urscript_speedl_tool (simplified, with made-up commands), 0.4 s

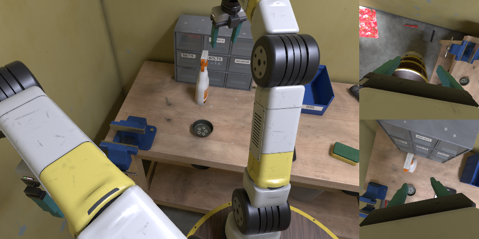R 154 501 833, -2 97 25, 95 -6 30, 68. L -237 494 257, 0 100 0, 21 0 98, 110. Camera 881, -1 74 67, 100 1 0

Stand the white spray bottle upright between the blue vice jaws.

right: speedl(in_tool([0.084, -0.053, 0.063, -0.13, 0.12, 0.67]), a=5)
right: rq_move(97)
left: speedl(in_tool([0.000, 0.000, 0.000, 0.00, 0.00, 0.00]), a=5)
left: rq_move(0)
